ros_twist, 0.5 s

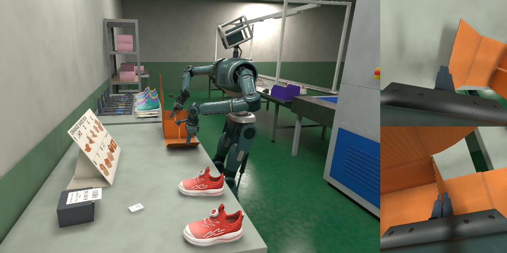R 461 -178 90, 53 0 -85, 0 -100 0, 1. L 413 371 78, 13 -21 -97, 0 -98 21, 0. Base. Camera 616 1682 587, -15 -94 -30, -99 16 1

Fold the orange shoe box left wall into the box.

right_twist: {linear: {x: 0.000, y: 0.001, z: 0.000}, angular: {x: 0.00, y: 0.00, z: 0.00}}
right_gripper: {position: 0.000}
left_twist: {linear: {x: 0.000, y: -0.107, z: 0.059}, angular: {x: -0.66, y: -0.01, z: 0.00}}
left_gripper: {position: 0.000}
cmd_vel: {linear: {x: 0.000, y: 0.000}, angular: {z: 0.000}}
